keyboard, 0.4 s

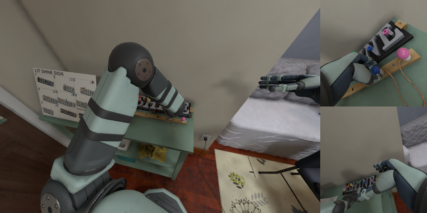R 304 172 253, -86 31 42, 50 26 83, 81, tips 13 -10 103, 18 89 104, 3 90 105, -11 90 102. L 62 522 410, -1 100 -1, 4 -1 -100, 14, tips 13 -26 104, 20 -52 105, 6 -52 105, -8 -34 55. Base. Camera 557, 0 72 69, 100 0 0

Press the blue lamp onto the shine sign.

L> r9 w2 x13 thumb 1 -7 -3 index -1 5 -1 middle -1 4 -2 ring 0 0 -1
